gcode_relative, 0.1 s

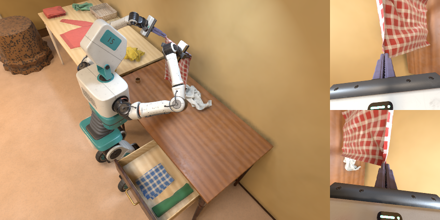R 559 -222 1272, 79 11 -60, 61 -8 79, 2. L 596 59 1272, 74 -31 -60, -61 7 -79, 2. Base. Camera -351 -966 2118, 45 46 -77, 74 -67 3

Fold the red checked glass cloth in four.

T1 G91 G1 X0.0 Y0.0 Z0.0 A0.0 B0.0 C0.0 S0.0
T2 G91 G1 X0.0 Y0.0 Z0.0 A0.0 B0.0 C0.0 S4.8
M100 (base) 0.0 0.0 -2.8
